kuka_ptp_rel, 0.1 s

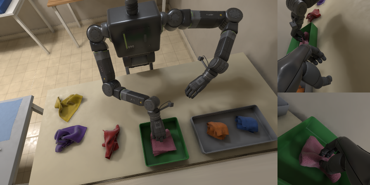R joints 42 1 -52 80 -5 -71 50, 569 45 55, 22 1 -98, 97 8 22, 3, tips 14 41 123, 24 58 126, 4 60 127, -13 52 122, -27 53 109. L joints 50 83 -65 118 105 -50 -47, 341 292 117, 0 0 -100, -35 94 0, 46, tips 15 -16 124, 21 -77 125, 4 -78 125, -12 -78 122, -28 -80 110. Torso joints 326. Base. Camera 739 -31 910, -50 -1 -87, 15 98 -10

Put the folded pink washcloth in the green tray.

R: GRIP(0.0)
L: GRIP(46.3)
